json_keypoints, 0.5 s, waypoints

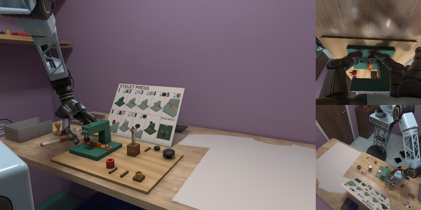R 593 619 59, 9 -36 -93, 97 23 1, 32, tips 0 -29 176, 30 124 157, 0 26 178, -30 123 159. Base. Camera 140 -244 405, 73 65 -21, 66 -75 0
{"arm": {"points": [581.8, 661.8, 170.8, 567.8, 612.8, 59.2, 618.1, 624.7, 59.6], "thumb": [0.0, -28.6, 175.7], "index": [30.3, 124.5, 156.7], "middle": [0.0, 26.4, 177.9], "ring": [-30.3, 122.9, 158.7]}, "base": [0.0, 0.0, 0.000]}

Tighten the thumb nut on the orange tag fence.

{"arm": {"points": [586.7, 627.5, 173.0, 573.5, 578.5, 61.4, 622.2, 590.1, 61.8], "thumb": [0.0, -28.4, 175.6], "index": [30.3, 124.1, 156.8], "middle": [0.0, 24.1, 177.6], "ring": [-30.3, 125.3, 156.2]}}
